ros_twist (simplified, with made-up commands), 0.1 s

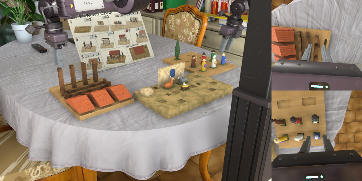R 330 -388 863, 26 0 -97, -1 -100 0, 35. L 523 366 907, 0 0 -100, 100 -1 0, 28. Base. Camera -487 718 1252, 74 -52 -42, -58 -81 -2

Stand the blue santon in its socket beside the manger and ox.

right_twist: {linear: {x: 0.001, y: 0.002, z: -0.054}, angular: {x: 0.00, y: 0.00, z: 0.00}}
right_gripper: {position: 0.035}
left_twist: {linear: {x: 0.000, y: 0.000, z: 0.000}, angular: {x: 0.00, y: 0.00, z: 0.00}}
left_gripper: {position: 0.028}
cmd_vel: {linear: {x: 0.000, y: 0.000}, angular: {z: 0.00}}
